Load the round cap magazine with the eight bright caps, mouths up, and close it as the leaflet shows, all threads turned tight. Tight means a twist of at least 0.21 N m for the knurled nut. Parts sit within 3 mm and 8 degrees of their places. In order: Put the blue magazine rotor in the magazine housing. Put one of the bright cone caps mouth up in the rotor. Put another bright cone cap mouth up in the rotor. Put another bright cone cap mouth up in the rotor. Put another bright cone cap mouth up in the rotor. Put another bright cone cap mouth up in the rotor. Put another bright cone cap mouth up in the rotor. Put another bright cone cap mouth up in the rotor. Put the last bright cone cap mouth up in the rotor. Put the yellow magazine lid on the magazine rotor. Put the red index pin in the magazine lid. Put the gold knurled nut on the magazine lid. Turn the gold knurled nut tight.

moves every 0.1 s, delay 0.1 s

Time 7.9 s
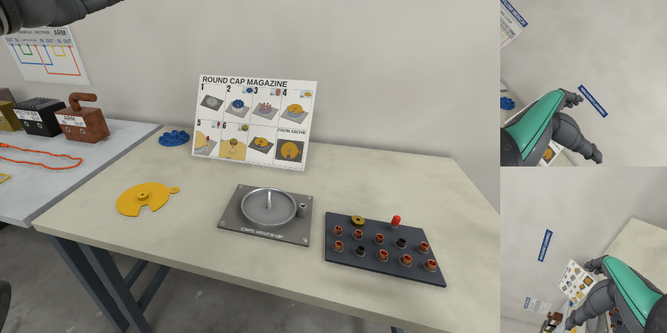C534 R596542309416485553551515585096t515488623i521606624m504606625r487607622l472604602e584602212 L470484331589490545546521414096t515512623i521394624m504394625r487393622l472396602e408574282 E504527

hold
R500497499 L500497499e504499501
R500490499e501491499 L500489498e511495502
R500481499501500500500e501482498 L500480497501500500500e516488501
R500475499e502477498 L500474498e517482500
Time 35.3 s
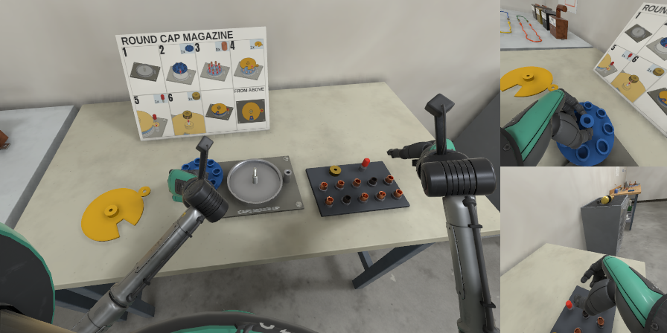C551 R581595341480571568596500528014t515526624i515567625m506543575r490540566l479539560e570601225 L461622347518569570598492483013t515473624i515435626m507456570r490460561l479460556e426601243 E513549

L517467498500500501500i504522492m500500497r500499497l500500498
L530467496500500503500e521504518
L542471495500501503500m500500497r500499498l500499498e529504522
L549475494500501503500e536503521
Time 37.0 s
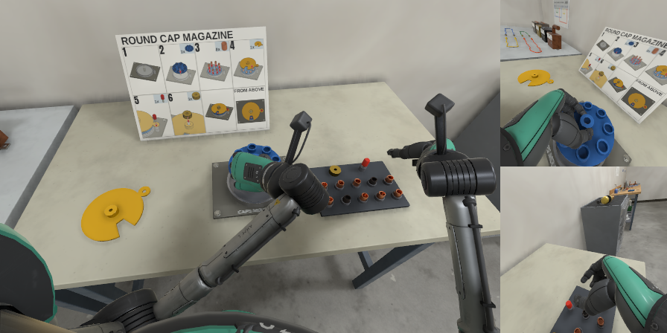C551 R581595341480571568596500528014t515526624i515567625m506543575r490540566l479539560e569601225 L499604342515571569598500479013t515473624i515435626m507455562r490458556l478459551e453602257 E513549

L500510500
L500512500
L500512500
L500511500
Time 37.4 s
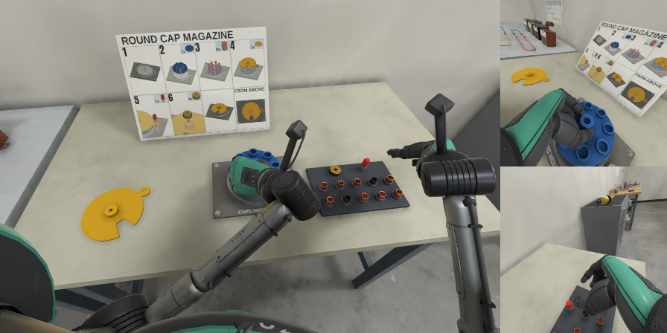C551 R581595341480571568596500528014t515526624i515567625m506543575r490540566l479539560e570601225 L499608342518572567597500474013t515473624i515435626m507455562r490458556l478459551e451603255 E513549

L500510499
L499508499
L499508500
L500509500
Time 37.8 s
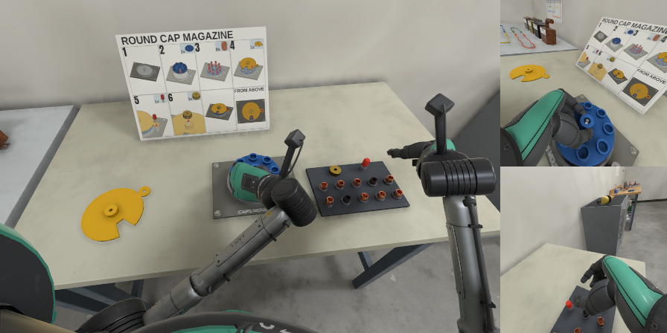C551 R581595341480571568596500528014t515526624i515567625m506543575r490540566l479539560e570601225 L499613342518571568597500474013t515473624i515435626m507455562r490458556l478459551e450603254 E513549

L500509500e497500501
L500509500t503478493r500499500l500499500e496500501
L500509499
L501508499
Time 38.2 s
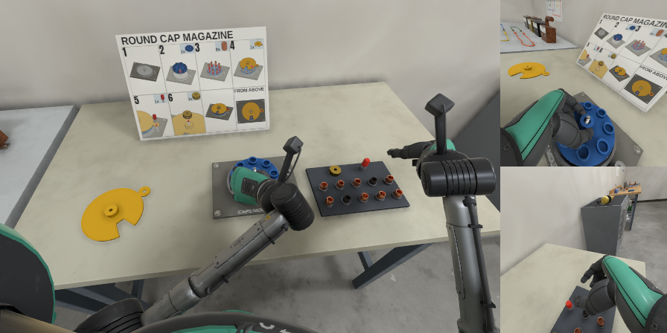C551 R581595341480571568596500528014t515526624i515567625m506543575r490540566l479539560e570601225 L499617342518571568597500474013t515473624i515435626m507455562r490457556l478458551e449603254 E513549

L501506499
L500505499
L500504499
hold
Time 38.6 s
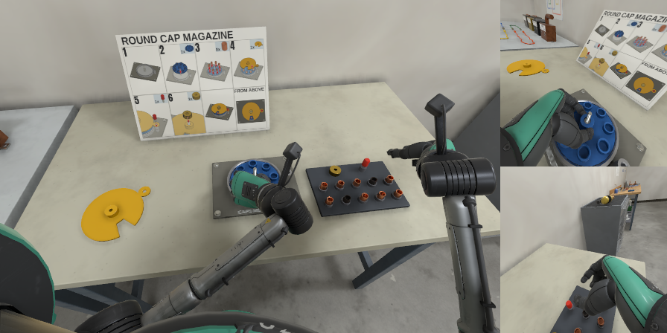C551 R581595341480571568596500528014t515526624i515567625m506543575r490540566l479539560e570601225 L499620342518571568597500474013t516473624i516435626m507455562r490457556l478458551e449603253 E513549

hold
hold
L500500500t501489497i501511497
Lt499500500i500501500
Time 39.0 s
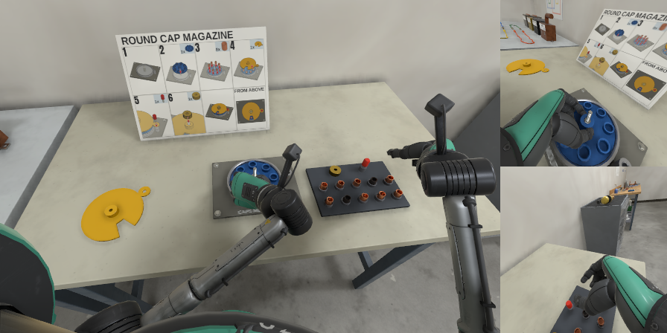C551 R581595341480571568596500528014t515526624i515567625m506543575r490540566l479539560e570601225 L499621342518572567597500474013t516473624i516435626m507455562r490457556l478458551e449603253 E513549

Lt500501500i500499500
Lt500501500i500499500
Lt500501500i500498500
Lt500502500i500498500
Lt500508500i500491500m500501504r500502503l501502502
Lt500507500i500492500m500502507r500503504l500501502
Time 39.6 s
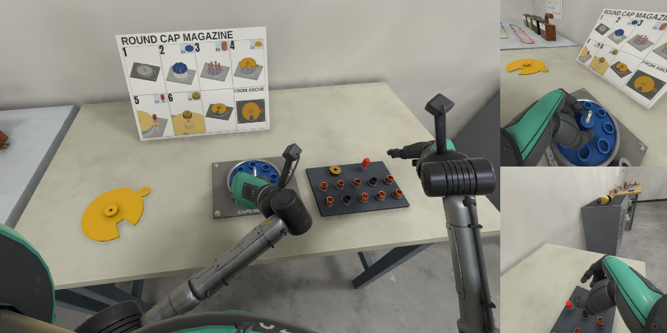C551 R581595341480571568596500528014t515526624i515567625m506543575r490540566l479539560e570601225 L499621342518572567597500474019t515477625i515431626m507455562r490457556l478458551e449603253 E513549

Lt500504500m499501508r500502506l500501504
Li500499500m499500506l500501503
Lm500500505l501502504
Lm500500503r500500502l501502503
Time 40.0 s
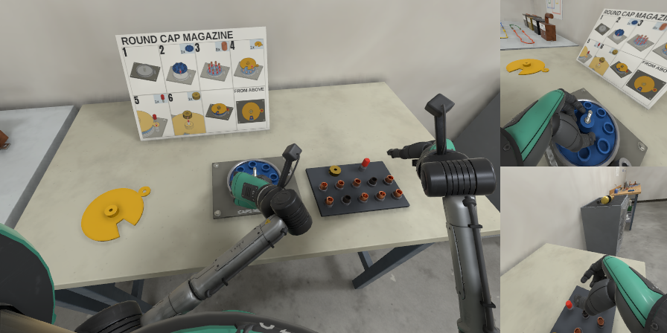C551 R581595341480571568596500528014t515526624i515567625m506543575r490540566l479539560e570601225 L499621342518572567597500474027t515482625i515424626m506457571r490460562l478460555e449603253 E513549

L500495498m500500502r500500502l501501503
L498486495r500500502
L495476494r500500502
L491468496l500499501
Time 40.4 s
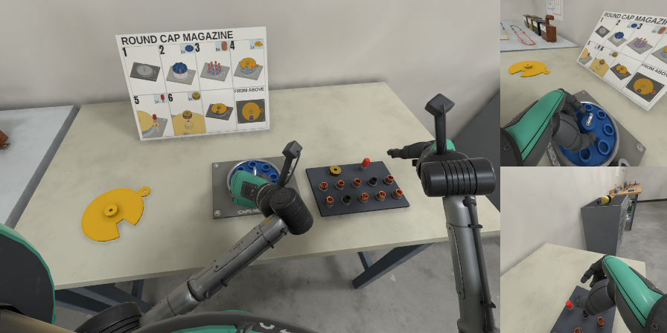C551 R581595341480571568596500528014t515526624i515567625m506543575r490540566l479539560e570601225 L498617341518572567597500474027t515482625i515424626m506457574r490460565l479461559e448603253 E513549

L481470503500501500500r500500501e489500505
L467479512500503500500e475500505
L456490518500506500500e462499500
L450498519500509500500e452496494
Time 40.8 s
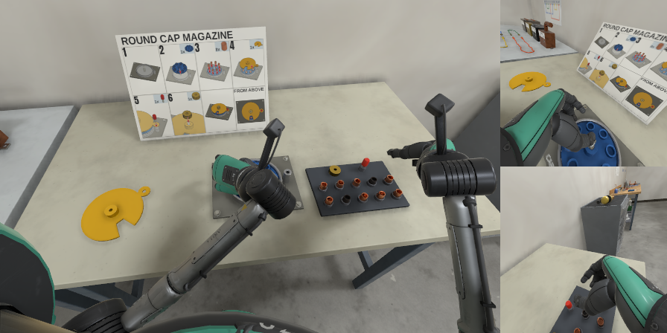C551 R581595341480571568596500528014t515526624i515567625m506543575r490540566l479539560e569601225 L488606343521572567596499471027t515482625i515424626m506457574r490460566l479461559e443603254 E513549

R495500497500501500500 L448502517501511500500e446491490
R488502491499503500500 L447503514501512500500e444487486
R479504485498506499500e493502493 L447504511500512500500e443481483
R471505480497507499500e498501492 L446504507500512500500e444475480
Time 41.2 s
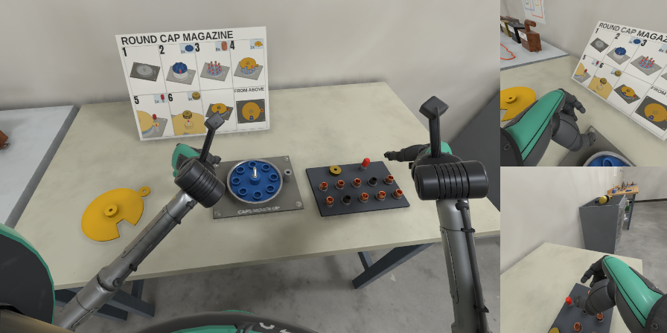C551 R578595338482571568597500526014t515526624i515567625m506543575r490540566l479539560e568602224 L466607350532571563589500455027t515482625i515424626m506457574r490460566l479461560e421600250 E513549

R465505476496509499500e494501492 L445503503500511500500e445468476
R460507472496510499500e493502495 L445504499500511500500e448462473
R456507470496511500500e490502497 L446504495500512500500
R455509469495511500500e491502502 L447504491500512500500
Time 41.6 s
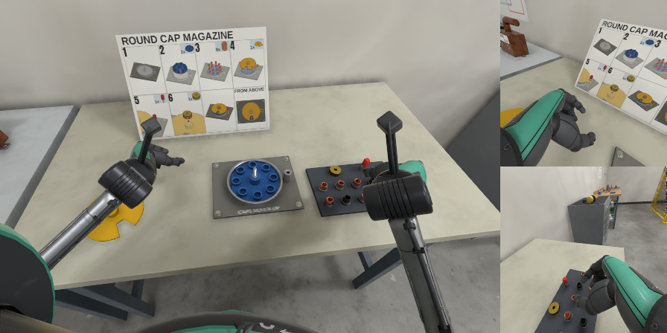C551 R563598328492575566599500512014t515526624i515567625m506543575r490540566l479539560e566602221 L444609351542571556580499440027t515482625i515424626m506457574r490460566l479461560e398587240 E513549

R457511473495510500500e486502504 L449503485501511500500
R463515479496510500500e480502503 L451503479501511500500e480455462
R472518490496508500500 L454502473500512500500e489459460
R484521502497505500500 L457501468500512500500e495460462
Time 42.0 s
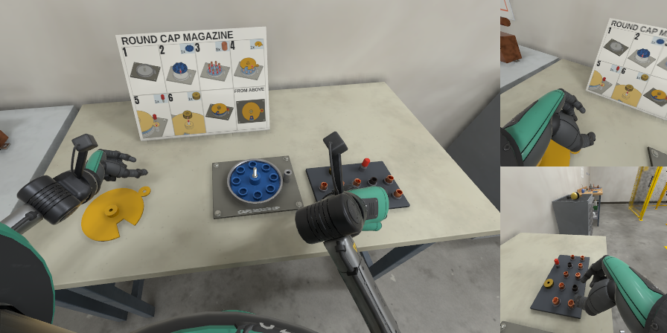C551 R547604317502579562600500497014t515526624i515567625m506543575r490540566l479539560e560603221 L423610343552571548568500427027t515482625i515424626m506457574r490460566l479461560e384567226 E513549

R494517507 L462501468500510500500e503471466
R499508504 L471501473500509500500e510487469
L476501476500508500500e516501473
L478502475501507499500e520507474
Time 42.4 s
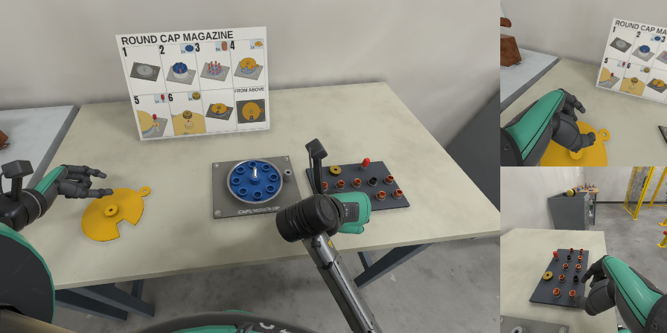C551 R544609319504580560600500494014t515526624i515567625m506543575r490540566l479539560e556603223 L408610331558571540557500418027t515482625i515424626m506457574r490460566l479461560e384554211 E513549

L479504471e524509474
L482506470501502500500e528512474
L491508473e530516478
L499508481500501500500e525515485
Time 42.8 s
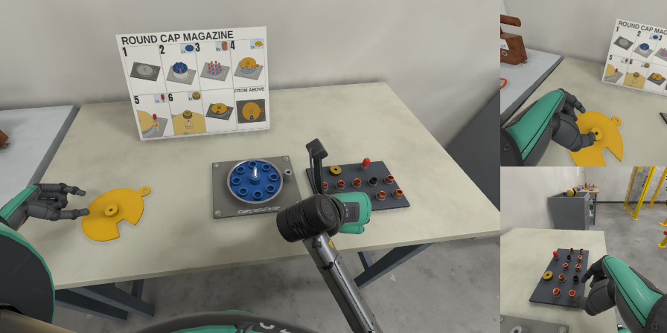C551 R544609319504580560600500494014t515526624i515567625m506543575r490540566l479539560e556603223 L400612319560571538553501415027t515482625i515424626m506457574r490460566l479461560e395558200 E513549

L502505491
hold
hold
hold
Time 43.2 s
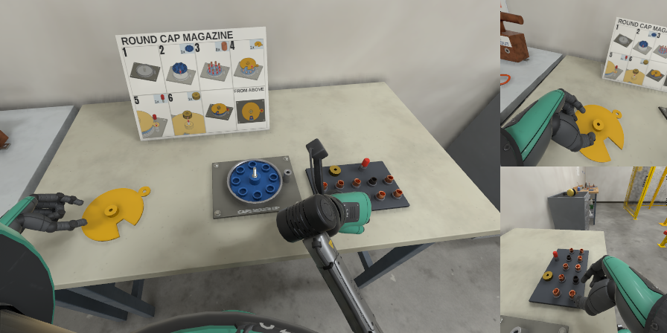C551 R544609319503580560600500494014t515526624i515567625m506543575r490540566l479539560e556603223 L400614315560571537552500415027t515482625i515424626m506457574r490460566l479461560e401562196 E513549

R501509503
R502518507
R503523510 L500500500
R503524512
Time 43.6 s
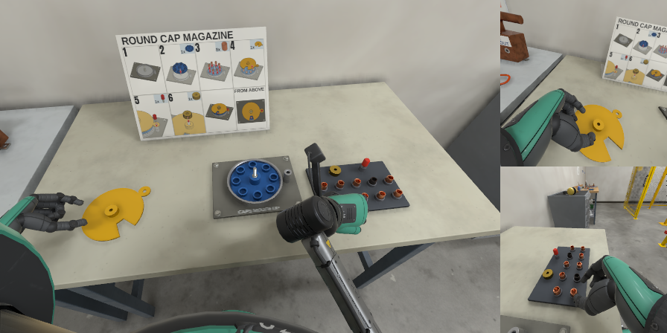C551 R545614321504580560600500494014t515526624i515567625m506543575r490540566l479539560e556603222 L400614315560571537552500415027t515482625i515424626m506457574r490460566l479461560e401562196 E513549

R501520512
R501514510
R500507506
hold
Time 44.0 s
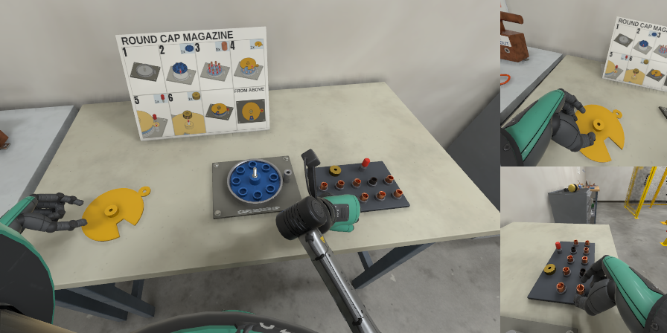C551 R545622326504580560600500494014t515526624i515567625m506543575r490540566l479539560e556603224 L400615315560571537552500415027t515482625i515424626m506457574r490460566l479461560e401562196 E513549

R500500500
hold
Rt500502500i500498500
Rt500505500i500496500
hold
Rt500504500i500496500
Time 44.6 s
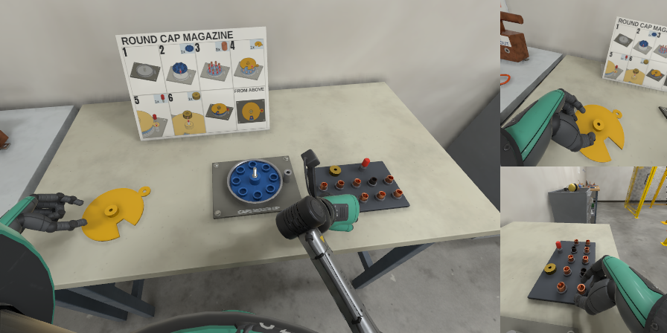C551 R545622326504580560600500494011t515528624i515566625m506543575r490540566l479539560e555603224 L400614315560571537552500415027t515482625i515424626m506457574r490460566l479461560e401562196 E513549

Rt499503500i500496500
Rt499503500i500496500
Rt500503500i501496500
Rt500501500i500499500
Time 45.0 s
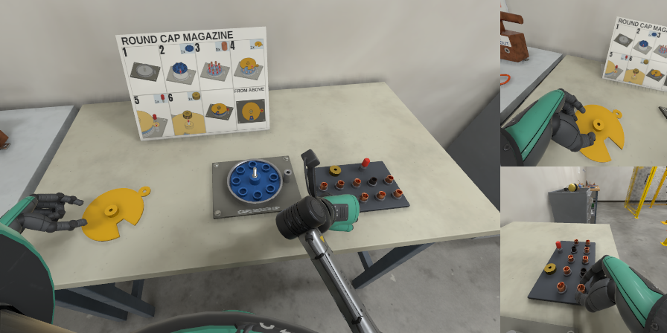C551 R545622326504580560600500494005t515532624i515562625m506543575r490540566l479539560e555603224 L400614315560571537552500415027t515482625i515424626m506457574r490460566l479461560e401562196 E513549

Rt501505498i501495498m500500498r500500499l500500499
Rt501509497i501491497m500500497r500500497l501500497
R500498500t501511497i501490497m500500497
R498490501m500500497r500500497l501501497
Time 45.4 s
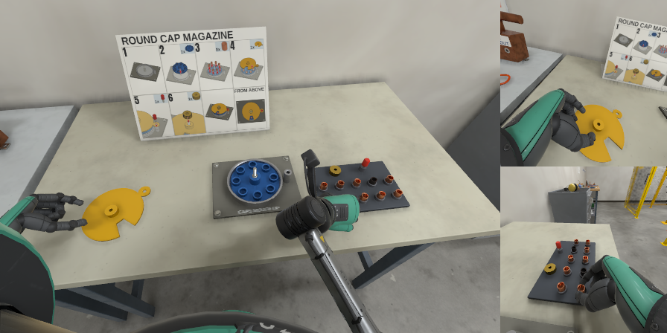C551 R545622326504580560600500494004t515533624i516560625m506544573r490540565l479539558e555603224 L400614315560571537552500415027t515482625i515424626m506457574r490460566l479461560e401562196 E513549

R495481503i502490497m500500497r500500497l501500497
R485478509500495500500m500500497r500500497l500500498e497499515
R475480516500489500500m500500497r500500497l500500498
R466486523499485500500
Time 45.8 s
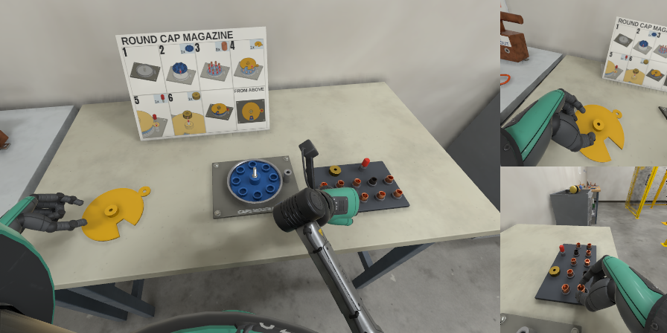C551 R542616328502580560600500497003t515534624i516560625m506544569r490540561l479539555e554603227 L400614315560571537552500415027t515482625i515424626m506457574r490460566l479461560e401562196 E513549

R459491527500483500500m500500497r500501497l500501498
R456492529500482500500
R455493529500482501500m500500497l500501498e497492530
R455493529500482501500m500500497r499501499e504489535
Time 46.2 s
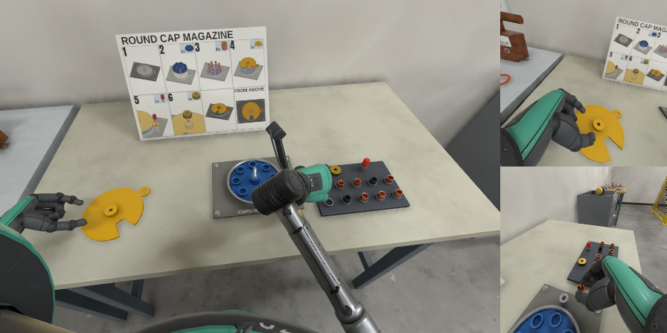C551 R525611338488580559598500520003t515534624i516560625m507544566r490541558l479540553e549602237 L400614315560571537552500415027t515482625i515424626m506457574r490460566l479461560e401562196 E513549

R457493528500482501500e508486538
R461495525500484501500e509484537
R467500522501486500500m500501499r500501499l500501499e510483533
R477507516500491501500e508487523
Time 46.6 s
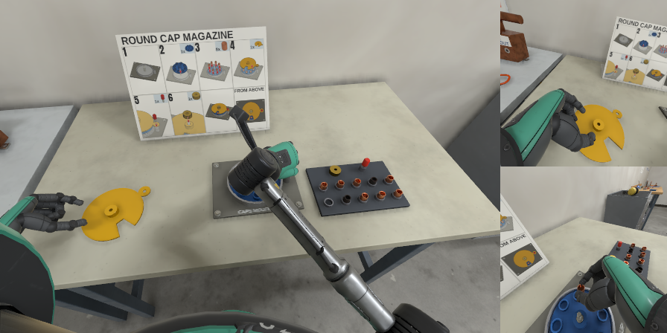C551 R506609350474580554590500544003t515534624i516560625m507544563r490541557l478541551e552596252 L400614315560571537552500415027t515482625i515424626m506457574r490460566l479461560e401562196 E513549

R487512509500495501500e504493511
R494509503
hold
hold
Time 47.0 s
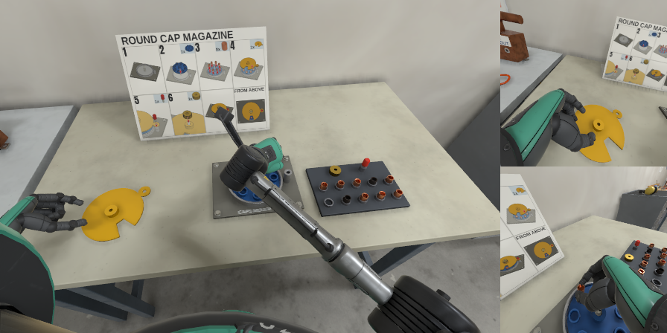C551 R499612354469580552586500552004t515534624i516560625m507545562r490542556l478542551e553592259 L400615315560571537552500415027t515482625i515424626m506457574r490460566l479461560e401562196 E513549

R501500500
hold
hold
R499507500
R497513500
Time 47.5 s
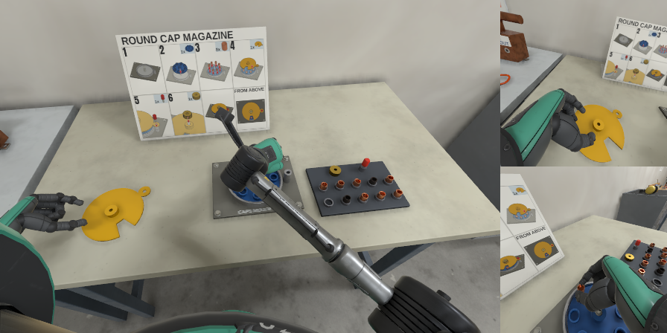C551 R499612354469580552585500552004t515534624i516560625m507545562r490542556l478542551e553592259 L400615315560571537552500415027t515482625i515424626m506457574r490460566l479461560e401562196 E513549

R497512499
R499508499
R500506500
R501505500t502510497r500501500
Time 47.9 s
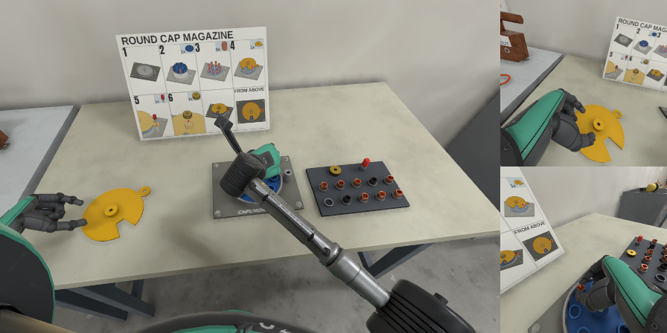C551 R498617354469580551586500552004t515534624i516560625m507545562r490542556l478542551e553593258 L400615315560571537552500415027t515482625i515424626m506457574r490460566l479461560e401562196 E513549

R500505500
R500505500
hold
hold
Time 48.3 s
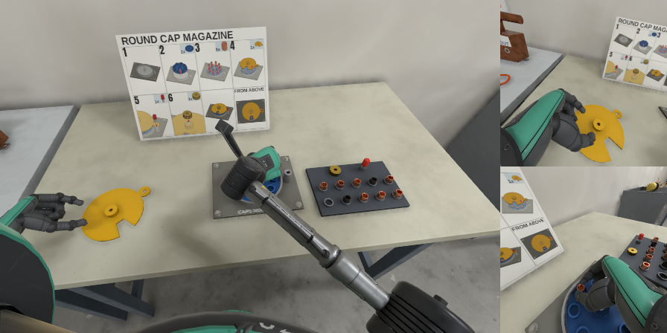C551 R498620354469580552586500552004t516534624i516560625m507545562r490543556l478542550e552593257 L400615315560571537552500415027t515482625i515424626m506457574r490460566l479461560e401562196 E513549

hold
Rt500505499i500495499
Rt499500500i500499500
Rt500499500i500501500
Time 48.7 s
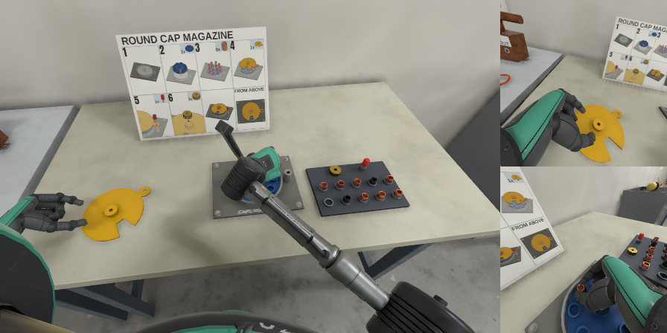C551 R498620354469580552586500552004t516534624i516560626m507545562r490543556l478542550e552593257 L400615315560571537552500415027t515482625i515424626m506457574r490460566l479461560e401562196 E513549

Rt500499500i500502500
Rt500498500i500502500
Rt500497500i500503500
Rt500495500i500504500m500499504r500498503l500499503
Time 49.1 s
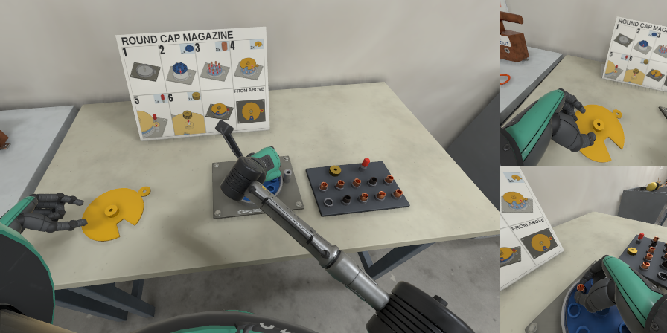C551 R498620354469580552586500552008t516531624i516563626m507545562r490543556l478542550e552593257 L400615315560571537552500415027t515482625i515424626m506457574r490460566l479461560e401562196 E513549

Rr500497504
R500500500i499503500m500500506r500498506l501498506
Rm500500503l501499503
Rt499499500m500498505l501498503
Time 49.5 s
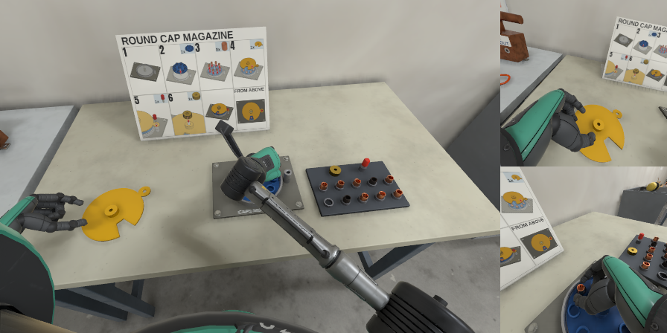C551 R498620354469580552586500552014t516527624i515567626m507544568r490540561l478540555e552593257 L400615315560571537552500415027t515482625i515424626m506457574r490460566l479461560e401562196 E513549

Rm500498504r500500502l501499503
R501494500r500500502
R503484500m500500502r500500502l500500502
R512479499500499500500m500501502r500500502
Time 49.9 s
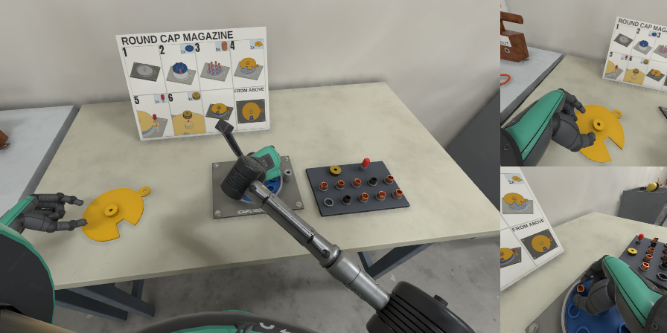C551 R499618354469580551585500552014t515526624i515568626m507542572r490540564l479539559e553593257 L400615315560571537552500415027t515482625i515424626m506457574r490460566l479461560e401562196 E513549

R527481498501498500500e524501497
R542487496501498501500e537502490
R551493494502498501500m499501501e543503482
R556497492502498501500e546501476
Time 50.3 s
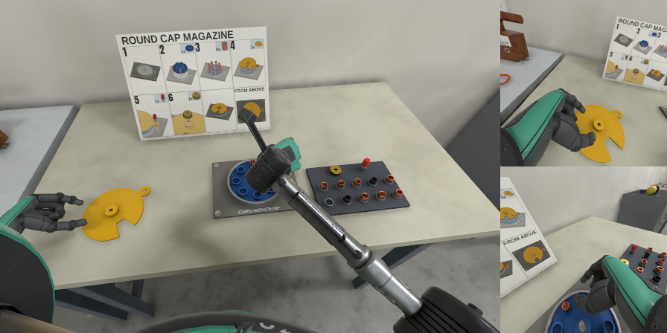C551 R512611353467579552584500554014t515526624i515568626m507543574r490540566l479539559e562594255 L400614315560571537552500415027t515482625i515424626m506457574r490460566l479461560e401562196 E513549

R557499490502497501500e547498473
R556498489502497501500e546494470
R556498487502497502500e545491468
R556497485502497502500e544486466
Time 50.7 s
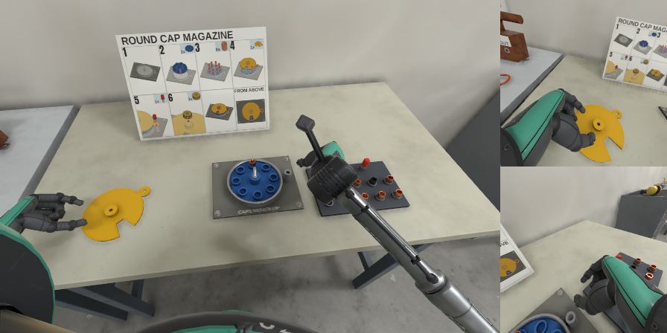C551 R535610348463577553582500557014t515526624i515568626m506543574r490540566l479539559e581593244 L400615315560571537552500415027t515482625i515424626m506457574r490460566l479461560e401562196 E513549

R556498483502498501500e543482465
R555498482502498501500e541476464
R554499480501497501500e540471463
R553498478501497501500e538464462
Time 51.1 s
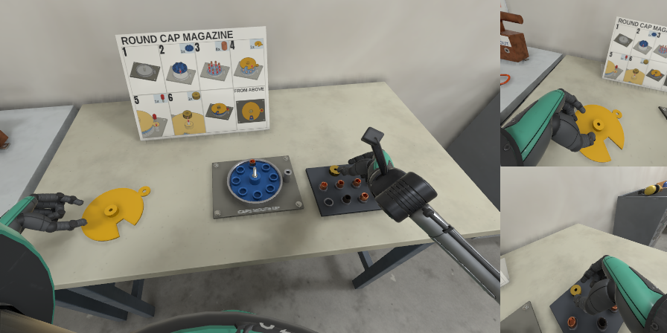C551 R559610341460575553580500560014t515526624i515568626m506543574r490540566l479539559e600585229 L400614315560571537552500415027t515482625i515424626m506457574r490460566l479461560e401562196 E513549

R552498477502497501500e535458463
R552497476502497502500e532450464
R551497474502497502500e529442468
R548499474502498501500
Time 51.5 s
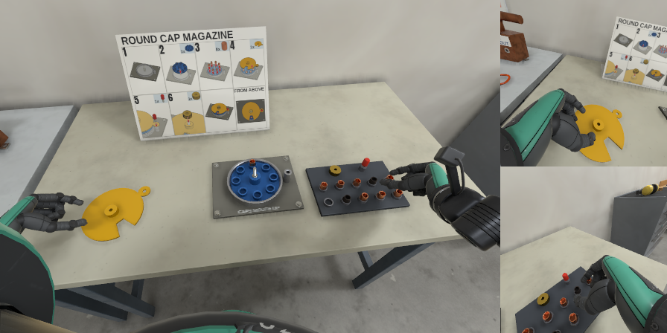C551 R581609331456572553577500564014t515526624i515568626m506543574r490540566l479539559e615567213 L400614315560571537552500415027t515482625i515424626m506457574r490460566l479461560e401562196 E513549

R543502476501498501500
R529507486501498501500
R509515500
R498516507500500500500
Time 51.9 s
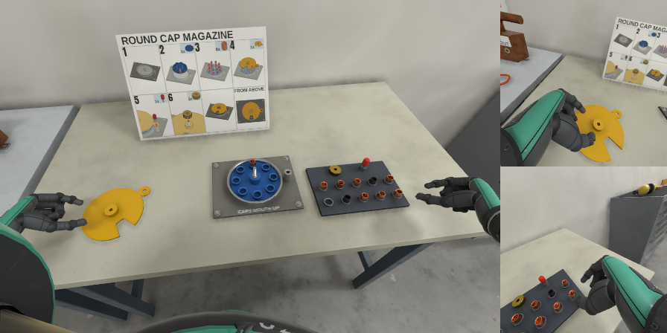C551 R596611323453571553575500566014t515526624i515568626m506543574r490540566l479539559e622545205 L400614315560571537552500415027t515482625i515424626m506457574r490460566l479461560e401562196 E513549

R496509505
hold
hold
hold
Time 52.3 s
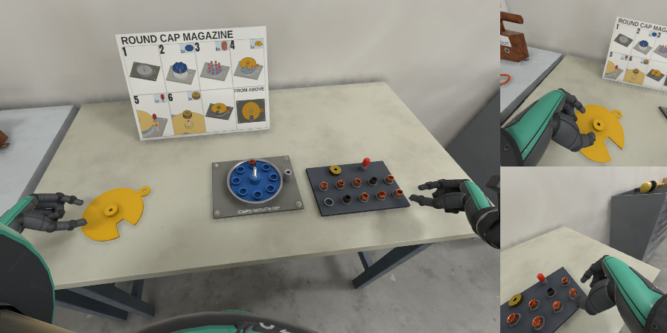C551 R595614324453571553575500566014t515526624i515568626m506543574r490540566l479539559e621552205 L400614315560571537552500415027t515482625i515424626m506457574r490460566l479461560e401562196 E513549

R498506504
R496513508
R493516510
R492516510
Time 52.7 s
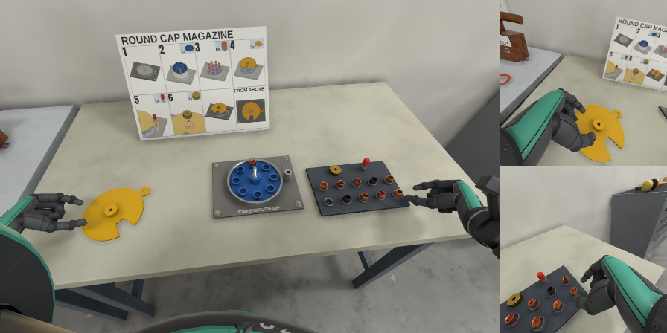C551 R594618327453571553575500566014t515526624i515568626m506543574r490540566l479539559e619557206 L400614315560571537552500415027t515482625i515424626m506457574r490460566l479461560e401562196 E513549

R492514509
R493510507
R496505504
R499501501
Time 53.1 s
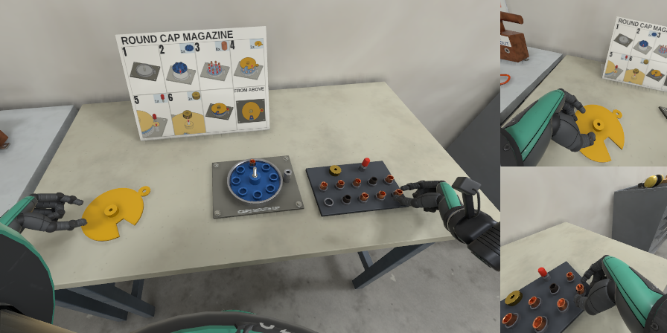C551 R591623330453571553575500566014t515526624i515568626m506543574r490540566l479539559e615565209 L400614315560571537552500415027t515482625i515424626m506457574r490460566l479461560e401562196 E513549

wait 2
Rt500503500i500496500
Rt500505500i500494500
Rt500505500i500494500
Rt500505500i500493500
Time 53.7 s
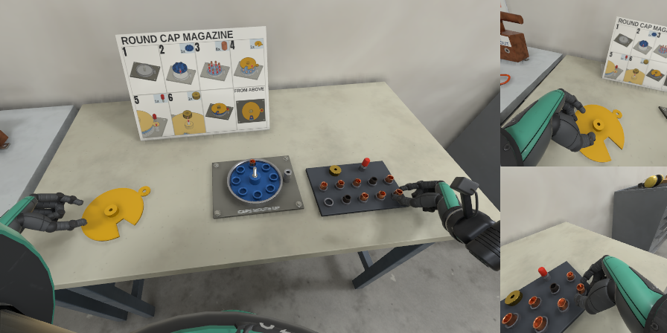C551 R591623330453571553575500566010t515529624i515565626m506543574r490540566l479539559e615566209 L400614315560571537552500415027t515482625i515424626m506457574r490460566l479461560e401562196 E513549

Rt500504500i501493500
Rt500504500
Rt501504499i501495498
Rt501508497i501491496m500500497r500500498l500501498
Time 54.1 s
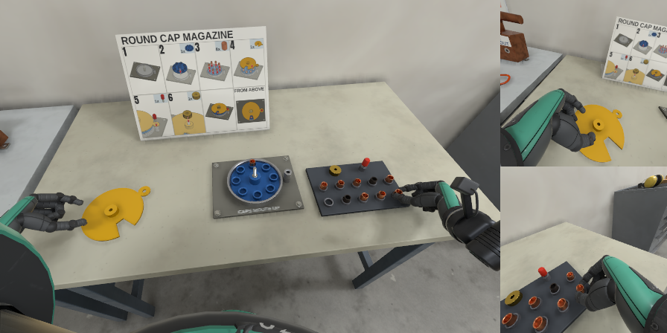C551 R591623330453571553575500566005t515532625i516560627m506543574r490540566l479539559e615566209 L400614315560571537552500415027t515482625i515424626m506457574r490460566l479461560e401562196 E513549

R499498500t501512496i502487495r500500497l501500497
R498490500i502488496m500500497r500500497l501501497
R494482500m500500497r500500497l501501497
R483480500m500500497r500500497
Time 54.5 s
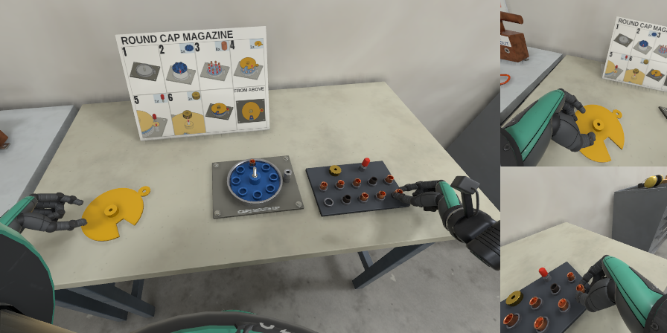C551 R590621330453571553575500566003t514533624i516559626m506544572r490540563l479539557e615565209 L400614315560571537552500415027t515482625i515424626m506457574r490460566l479461560e401562196 E513549

R470482500m500500497r500500497l500500498e498504504
R458488501500501500500e491517507
R450494501500502500500t502511496m500500497r500501497l500500498
R447497501
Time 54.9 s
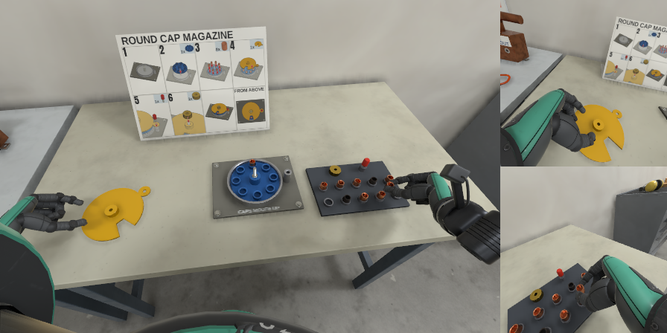C551 R579614330454571553576500566004t514533624i516558626m506544568r490540560l479540554e615567210 L400614315560571537552500415027t515482625i515424626m506457574r490460566l479461560e401562196 E513549

R446497501500501500500m500500497r500501498l500501498
R446497501500501500500e471533516
R446497500500501500500t502511497m500500497r499501498e469530517
R447497500500501500500e466529518
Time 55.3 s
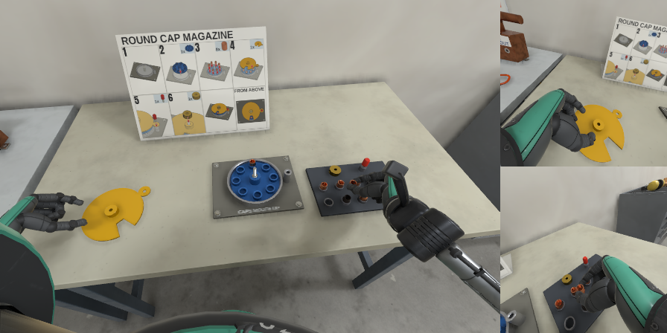C551 R556613331455571554577500564003t515533624i516559626m506544565r490541557l479541552e603583216 L400614315560571537552500415027t515482625i515424626m506457574r490460566l479461560e401562196 E513549

R447497500500502500500e463527518
R446498501e461524519
R446498501500501500500e459520519
R447498501e459518519
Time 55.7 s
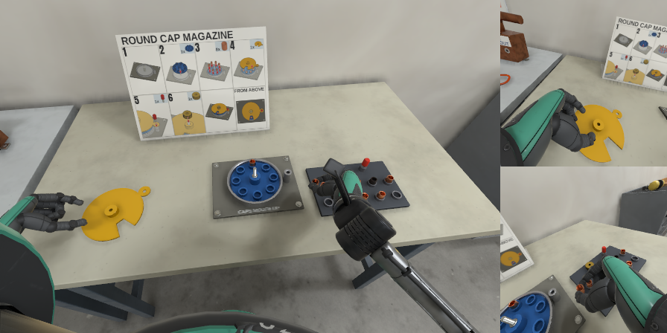C551 R533612331456571556578500562004t515533624i516559626m506544563r490542556l478541551e588594223 L400614315560571537552500415027t515482625i515424626m506457574r490460566l479461560e401562196 E513549

R447497500500501501500e458514519
R447497500e457511518
R448497500500501500500e458507517
R454500500500501500500e462504515
